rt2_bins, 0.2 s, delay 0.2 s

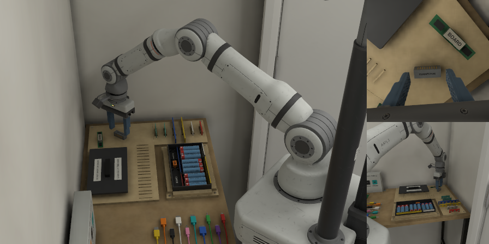R 736 27 37, 0 0 -100, 100 6 0, 56. Base. Camera -361 1096 1102, 50 -65 -56, -79 -61 0

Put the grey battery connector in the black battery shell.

0 128 128 123 128 128 128 125 128 128 128
